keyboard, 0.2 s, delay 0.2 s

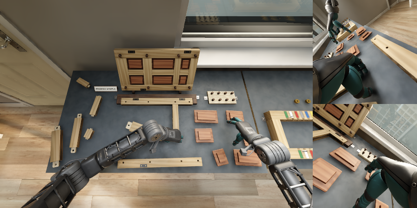R 397 704 114, -1 100 0, 0 0 100, 96, tips 15 -12 123, 23 106 124, 6 106 125, -10 40 66. L 87 769 84, 0 100 1, -100 0 2, 42, tips 15 -18 124, 24 -76 125, 5 -75 126, -10 -40 66. Base. Head 0 69. Camera 785, 0 93 36, 100 0 0

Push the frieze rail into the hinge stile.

L> d1 w1 x1
